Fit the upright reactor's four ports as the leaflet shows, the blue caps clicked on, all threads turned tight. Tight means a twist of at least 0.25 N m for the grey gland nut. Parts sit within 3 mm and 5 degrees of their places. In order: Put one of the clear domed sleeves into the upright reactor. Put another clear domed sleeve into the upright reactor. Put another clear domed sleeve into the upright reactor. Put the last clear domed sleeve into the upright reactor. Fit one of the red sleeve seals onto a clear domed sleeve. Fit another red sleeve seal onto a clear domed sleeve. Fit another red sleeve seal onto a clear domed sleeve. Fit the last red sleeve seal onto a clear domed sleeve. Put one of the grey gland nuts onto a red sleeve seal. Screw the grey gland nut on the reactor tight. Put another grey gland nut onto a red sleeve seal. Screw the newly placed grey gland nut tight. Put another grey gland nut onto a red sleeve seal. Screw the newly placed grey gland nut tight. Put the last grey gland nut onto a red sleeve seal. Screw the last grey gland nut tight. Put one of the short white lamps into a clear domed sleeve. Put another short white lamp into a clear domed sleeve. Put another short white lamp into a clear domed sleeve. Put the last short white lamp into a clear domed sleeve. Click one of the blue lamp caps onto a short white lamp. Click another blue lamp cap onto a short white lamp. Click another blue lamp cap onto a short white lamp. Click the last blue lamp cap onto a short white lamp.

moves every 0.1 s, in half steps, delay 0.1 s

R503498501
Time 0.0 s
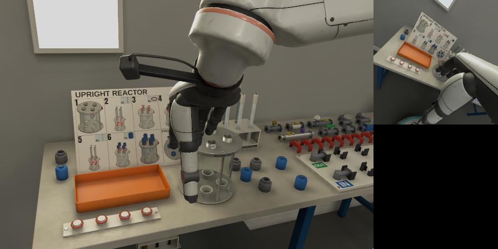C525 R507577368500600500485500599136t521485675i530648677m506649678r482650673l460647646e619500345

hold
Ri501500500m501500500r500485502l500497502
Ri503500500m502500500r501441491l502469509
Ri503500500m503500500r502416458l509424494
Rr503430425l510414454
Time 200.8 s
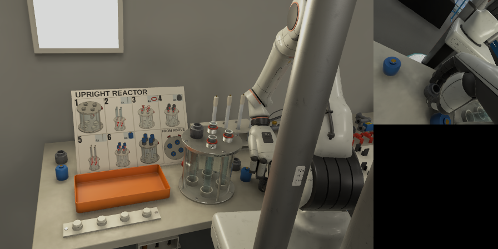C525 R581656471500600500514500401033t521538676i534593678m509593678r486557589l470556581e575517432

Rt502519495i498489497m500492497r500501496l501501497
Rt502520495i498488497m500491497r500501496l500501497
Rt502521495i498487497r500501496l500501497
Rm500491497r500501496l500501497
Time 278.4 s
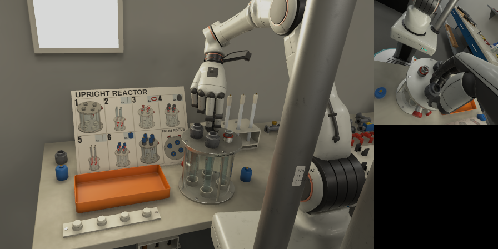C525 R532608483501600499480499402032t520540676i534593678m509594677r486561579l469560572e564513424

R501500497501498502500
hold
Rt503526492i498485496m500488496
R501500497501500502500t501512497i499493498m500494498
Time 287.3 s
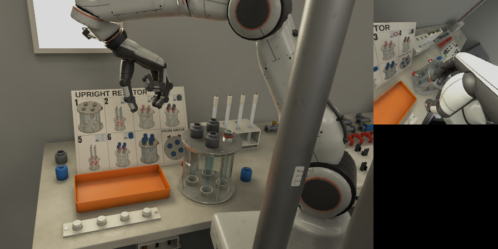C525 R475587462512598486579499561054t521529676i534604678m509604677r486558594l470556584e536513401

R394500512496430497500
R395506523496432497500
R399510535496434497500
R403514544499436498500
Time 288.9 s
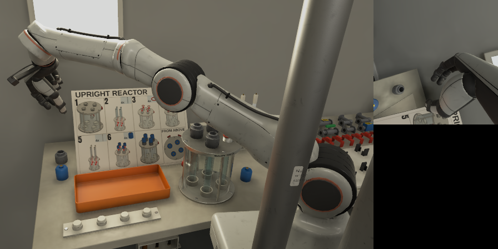C525 R396612495527591532421502561054t521529676i534604678m509604677r486558594l470556584e503556415

R500608504
R504606503
R504598503499502503500
R505578502
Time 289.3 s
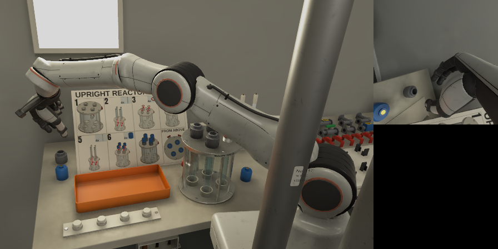C525 R396636495525591533420501559054t521529676i534604678m509604677r486558594l470556584e502560416

R504554500
R503524501
hold
hold
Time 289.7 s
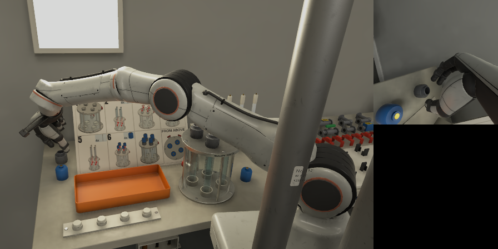C525 R396646495525591532420500560054t521529676i534604678m509604677r486558594l470556584e501562416

hold
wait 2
R504496498
R506496499
hold
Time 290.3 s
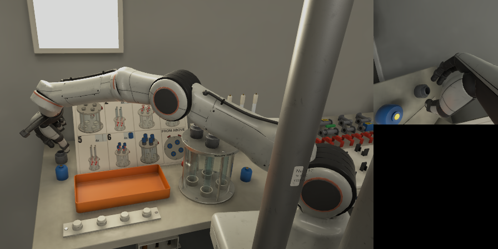C525 R396646495524591532420500560054t521529676i534604678m509604677r486558594l470556584e502562416

hold
hold
R501510497
R500522496
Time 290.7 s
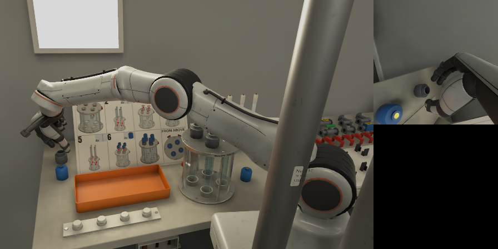C525 R396646496524591532420500560054t521529676i534604678m509604677r486558594l470556584e502562416

R502532495
R503530496
R503528496
R501522497
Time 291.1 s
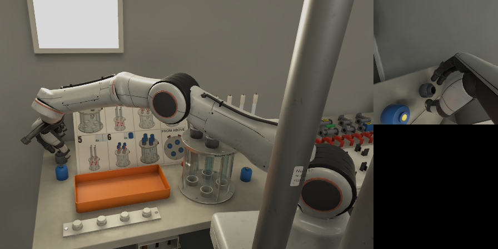C525 R396653495525591532420500560054t521529676i534604678m509604677r486558594l470556584e501565416

R502512499
R502500499
hold
Rt500502500i500497500m499498500
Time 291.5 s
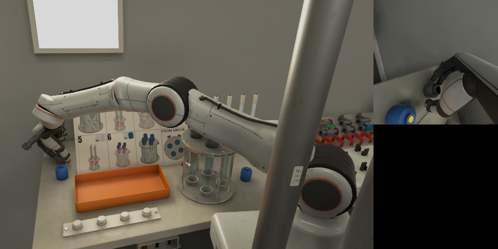C525 R396656495525591532420500560054t521529676i534604678m509604677r486558594l470556584e500566416

Rt500505500i500495500m499496500
Ri500495500
Rt500504500i500495500m500496500
Rt500503500i500495500m500496500
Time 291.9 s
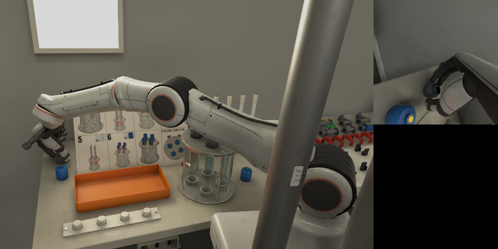C525 R396656495524591532420500560046t521533676i534599678m509601677r486558594l470556584e500566416

Rt500503500i500495500m500496500
Rt500504500i500495500m500496500
Rt500504500i500495500m500496500
Rt500499500i499500500m500496500
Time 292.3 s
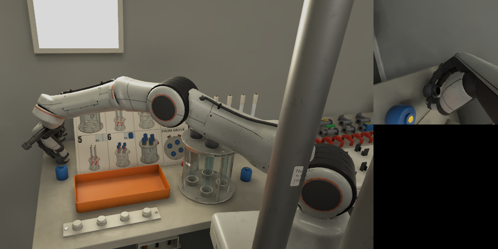C525 R396656495524591532420500560037t521536677i534593678m509596677r486558594l470556584e500566416

Rt500504499i499497499m500499500
Rt501515496i499493498m500495498r500500497l501500497
Rt502526493i499488496m500491496r500500496
Rt503528492i498487496m500489495r500500496l501501496
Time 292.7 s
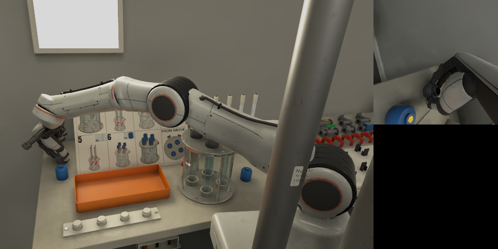C525 R396656495524591532420500560035t521537676i533592678m509594678r486558593l470556584e500566416

Ri498486496r500500496l501501496
Rr500500496
Rr500501496l500501497
Rr500501496l500501497
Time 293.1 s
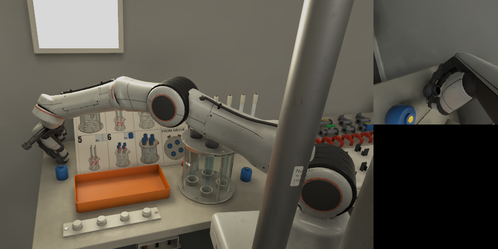C525 R396656495524591532420500560033t521538676i534592678m509594677r486557587l470557578e500566416

R504494498
R504478498r499501496l500501497
R502456499
R502428499r499501497l500501497
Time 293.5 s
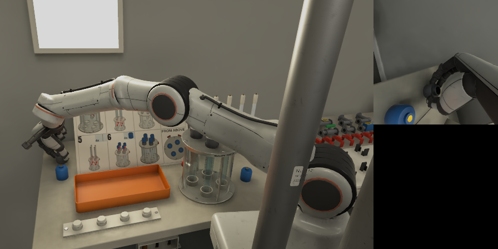C525 R396654495524591532420500560033t521538676i534592678m509594677r486558583l470558575e501565416

R504412498
R504398498r500502498
R504394498
R504394498
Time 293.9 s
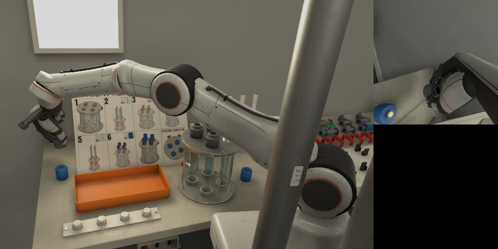C525 R396636495524591533420500560033t521538676i534592678m509594677r486559580l469559573e503557415

R505394497
R512394496500504500500
R522396496500510500500
R538404492499516498500
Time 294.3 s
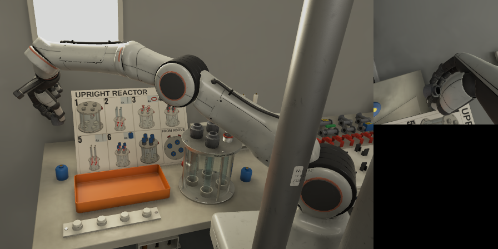C525 R397613495524592532420500561033t521538676i534592678m509594677r486561580l469559572e505552414

R553410489499522498500
R572424487502530499500
R584440485502536499500
R594458482499540498500
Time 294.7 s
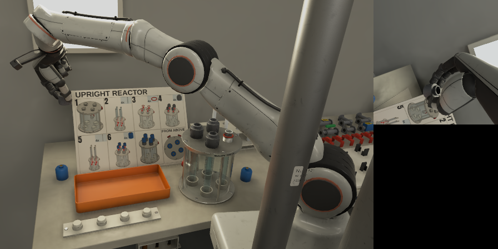C525 R410593493529592527434499575033t521538676i534592678m509594677r486561580l469559572e512538410

R598472482498544496500
R601484483500546496500
R604490484500546496500
R606492483500546496500
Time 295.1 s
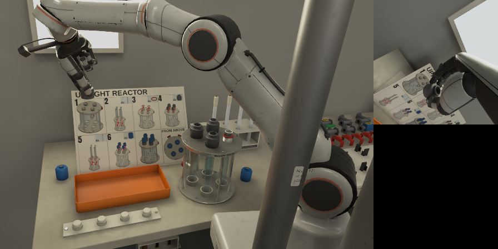C525 R431587489536592516462499592033t521538676i534592678m509594677r486561580l469559572e521526407

R606490483498546496500
R606492485498546496500
R605492486500546496500
R606492483500546496500
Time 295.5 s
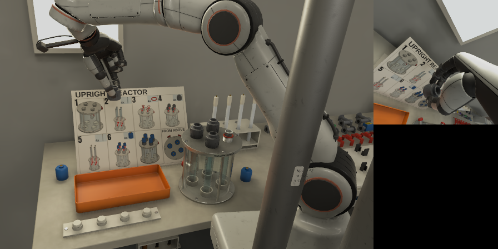C525 R454586485539592502495500600033t521538676i534592678m509594677r486561580l469559572e530519405

R606492485498546496500
R605492486498544496500
R606492485497544495500
R608492484497546495500
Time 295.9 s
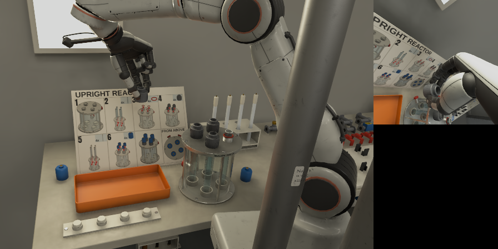C525 R476584481537592489528500596033t521538676i534592678m509594677r486561580l469559572e539513403

R606492485498546496500
R606492485500544496500
R608492484500544496500
R608494484498544496500
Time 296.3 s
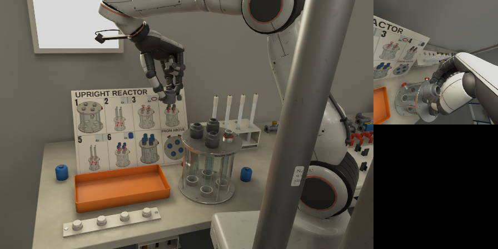C525 R499582477531592477559501581033t521538676i534592678m509594677r486561580l469559572e548508402

R609492486498546496500
R608492484498546496500
R608494484497544495500
R608506484497542495500
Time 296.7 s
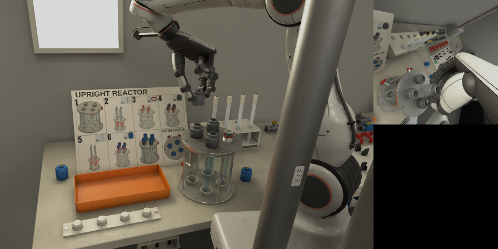C525 R522580473521592467583502556033t521538676i534592678m509594677r486561580l469559572e558505400

R604522484498542496500
R583548488498534496500
R558568491498522496500
R533566495500512496500
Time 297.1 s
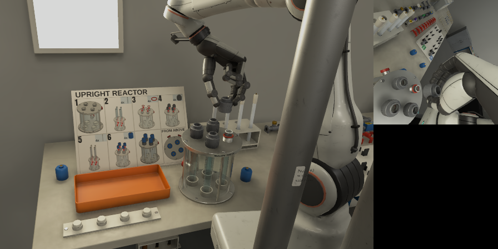C525 R539585470511592462595502533033t521538676i534592678m509594677r486561580l469559572e563504399

R514550497
R505524497
hold
R502498499
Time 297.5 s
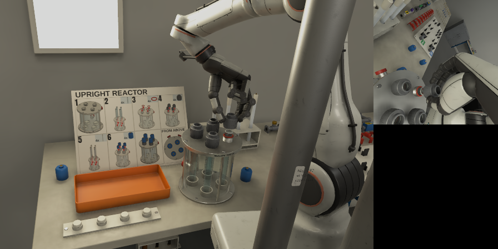C525 R543596470511591461596500527033t521538676i534592678m509594677r486561580l469559572e563504401

hold
hold
hold
R502514499504500500500
R502528499507500501500
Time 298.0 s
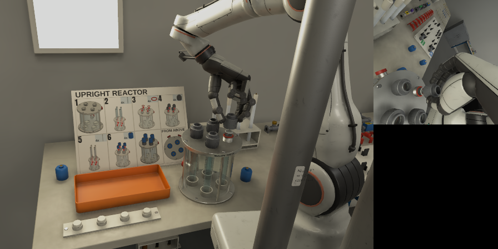C525 R543597470511592461596500528033t521538676i534592678m509594677r486561580l469559572e563504401

R502532499
R502528499
R504528498
R504524498
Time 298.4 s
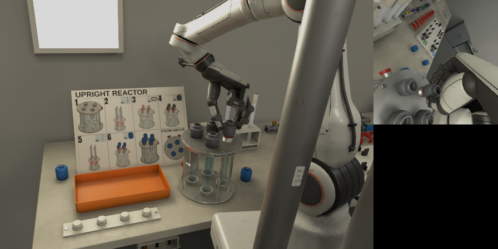C525 R543604470511592464596499528033t521538676i534592678m509594677r486561580l469559572e562505402

R502512499
hold
hold
Rt503520495i499490497m499492497
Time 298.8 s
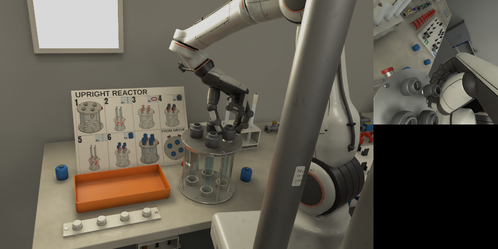C525 R543606470511593464596499527033t521539676i534592678m509594677r486561580l469559572e561505403

R502498499500498500500t501507498i500497499m500497499
R502498499500496500500t500499500i500501500m500501500
Rt500499500
R502498499502498499500t500498500i500502500m500502500
R502498499500496500500t500498500i500502500m500502500
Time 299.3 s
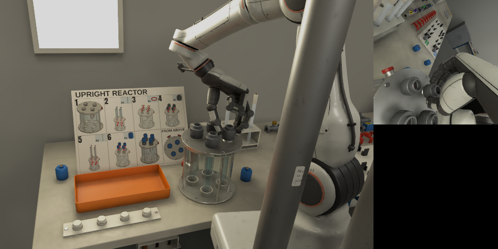C525 R543606470512593464596499529037t521536676i534593678m509596677r486561580l469559572e562505402

Rt500495500i500507500m500506500r500499502l500499502
Rt500495500i499507500r500496504l501497504
Rt500497500r500498508l501497507
Rm500501500r500499506l501499505
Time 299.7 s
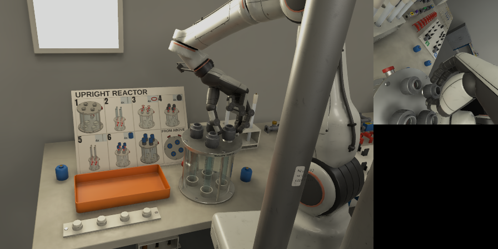C525 R543606470513592464595499531047t521532676i534600678m509601677r486559582l469558574e562505402

Rm500500501r500500504l500500503
Ri500501500r500500503l500500502
R501500497r500500503l500500502
Rr500500503l501500502
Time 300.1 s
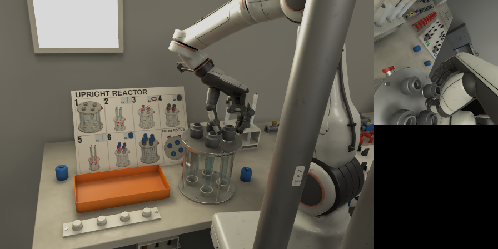C525 R543606470513592464595499531050t521531676i533602678m509602678r486558590l469556581e562505402

R502500499r500500503l501500502
Rr500500503l501500502
Rl500500502
Rl500500502
R501488502
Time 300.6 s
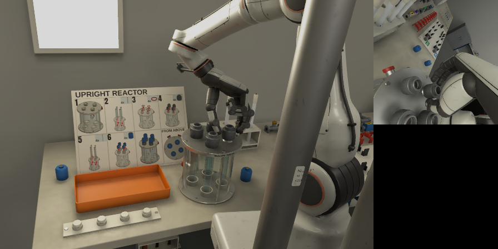C525 R543606470513592464595499531050t521531676i533602678m509602678r486558593l469556583e562505402

R499466507
R499454507508494503500
R500456500520482508500
R504466489526470512500
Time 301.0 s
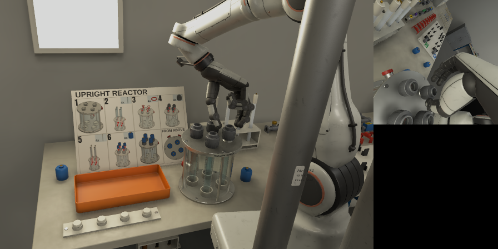C525 R542600472512594468594499534050t521531676i533602678m509602678r486558593l469556584e566503396

R506478481530464516500
R507490479532462520500
R508496480528458520500
R506502486519456515500
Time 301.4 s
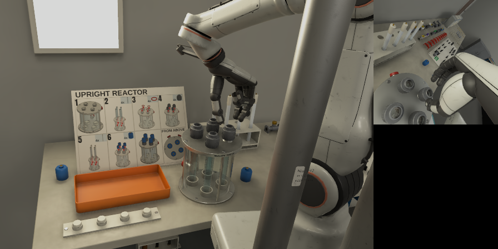C525 R543596470507599490583500555050t521531676i533602678m509602678r486558593l469556584e578500380

R505518493510466511500
R504534498504482504500
R502542499
R500540500500500500500
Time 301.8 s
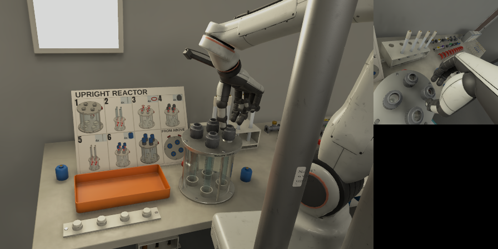C525 R543602468500600500566500575050t521531676i533602678m509602678r486558593l469556584e589502368

R502526499
R502510499
hold
hold
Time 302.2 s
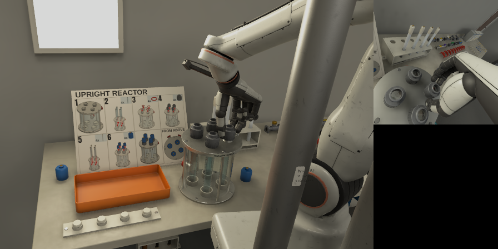C525 R543607468500600500567500575050t521531676i533602678m509602678r486558593l469556584e588501369

Ri500499500m500498500
Rt500504501i500496500m500495500
Rm500495500
Rt500504500i500496500m500495500
Rt500505500i500496500m500495500
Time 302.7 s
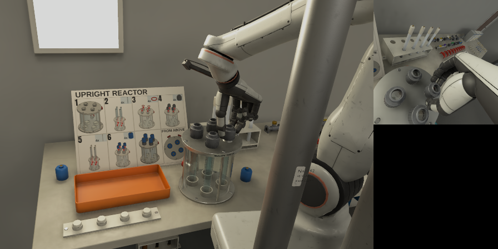C525 R543606468500600500567500575042t521534677i533599678m509597678r486558593l469556584e588501369

Rt500505500i500496500m500499500
Rt500504500i500496500m500500499
Rt500501500i500501500m500498499
Rt501509498i500496499m500493498r500500499l501500499
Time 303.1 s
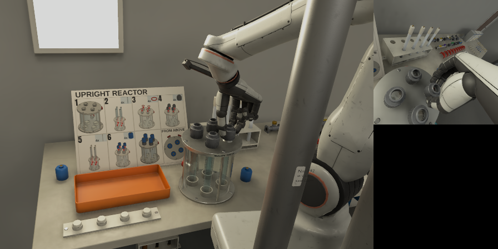C525 R543606468500600500567500575036t521538677i534596678m509596678r486558593l470556584e588501369

Rt502521494i499490497m500488496r500500496l501500496
Rt503531490i498485496m499483494
Rr500500496l501501496
Ri498485496r500500496l501501496
Rr500500496
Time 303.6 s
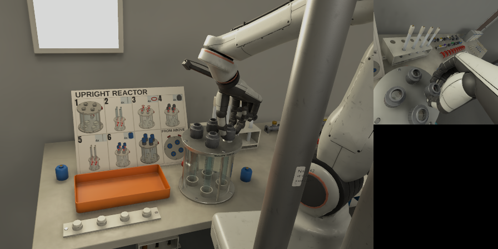C525 R543607468500600500567500575033t522541676i534594678m508594678r486557588l470557579e588501369

Rr499501496l500501497
R503498501500502500500i498486496r499501496l500501497
R503498501500534500500
R501498502500572500500r500501496l500501497
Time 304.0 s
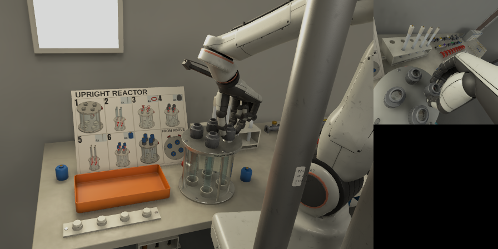C525 R543606468500600500574500567032t522540676i534594677m508593677r486558583l470558575e585501372

R501498502500594500500
R501500502498600501500
R501500502498598501500r500502498l500501499
R503500501497598499500
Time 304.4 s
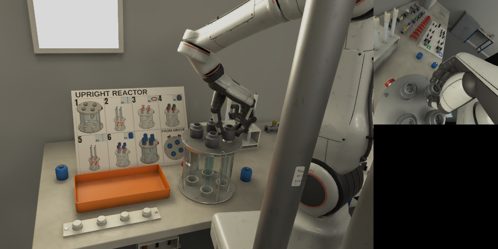C525 R543606469499600501600501501032t521540676i534594677m508594678r486559580l469559573e570501389

R503500501497598499500
R503500501498600501500
R504500500498598501500
R504500500498598501500
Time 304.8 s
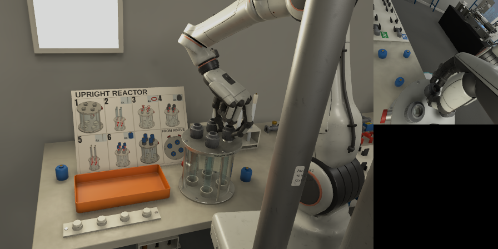C525 R543607469500600500580500440032t521540676i534594677m508594677r486560579l469560572e564504401

R504500498501598502500
R504500498501598502500
R504500498499596503500
R504500498499596503500
